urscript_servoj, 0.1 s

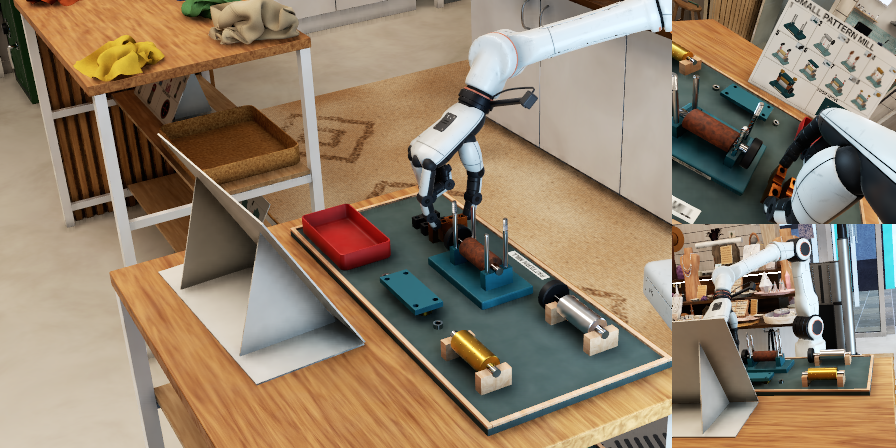R joints 15 -3 109 17 57 -61, 585 -17 73, -3 12 -99, 96 29 0, 28, tips 21 33 177, 22 100 178, 9 64 89, -15 61 79, -31 59 72. Torso joints 334. Camera 970 1722 994, -9 -88 -46, -99 14 -8
servoj([0.2555, -0.0565, 1.9030, 0.2983, 0.9900, -1.0572])
rq_move(202)
set_thumb([0.021, 0.033, 0.177])
set_index([0.022, 0.100, 0.178])
set_middle([0.009, 0.064, 0.089])
set_ring([-0.015, 0.061, 0.079])
set_little([-0.031, 0.059, 0.072])
set_torso([0.334])

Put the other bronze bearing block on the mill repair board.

servoj([0.2528, -0.0515, 1.9415, 0.3347, 0.9356, -1.0725])
rq_move(231)
set_thumb([0.023, 0.053, 0.172])
set_index([0.024, 0.080, 0.174])
set_ring([-0.015, 0.062, 0.079])
